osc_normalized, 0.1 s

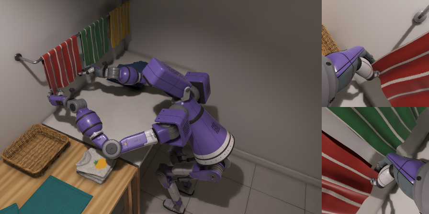R 764 57 1066, 70 70 -15, 68 -71 -15, 12, tips 16 35 123, 21 60 125, 4 63 125, -12 59 122. L 770 263 1071, 69 -71 -14, -70 -70 14, 8, tips 15 -38 123, 21 -59 125, 4 -63 125, -13 -61 121. Base. Camera -186 1049 2032, 27 -67 -69, -91 -42 5

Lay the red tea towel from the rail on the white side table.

[0.000, 0.000, 0.000, 0.000, 0.000, 0.000, 0.88, 0.002, 0.042, -0.008, 0.000, -0.019, -0.005, 0.000, -0.007, -0.008, 0.000, 0.000, 0.000, 0.000, 0.000, 0.000, 0.000, 0.000, 0.000, 0.98, 0.003, -0.041, -0.013, 0.000, 0.022, -0.006, 0.000, 0.015, -0.003, 0.000, 0.007, 0.001, 0.000, 0.000, 0.000]
